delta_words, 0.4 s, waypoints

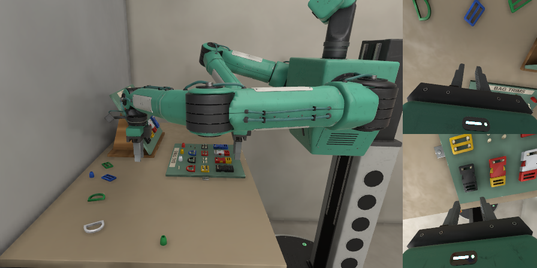R 142 369 848, 0 100 0, 3 0 100, 45. L -214 364 795, -1 100 0, 3 0 100, 26. Base. Camera 453, 1 33 95, 100 -2 0

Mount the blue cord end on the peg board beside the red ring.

R left 5 down 2 near 1 tipaway 0 L left 5 down 4 near 1 tipaway 0 B574525452
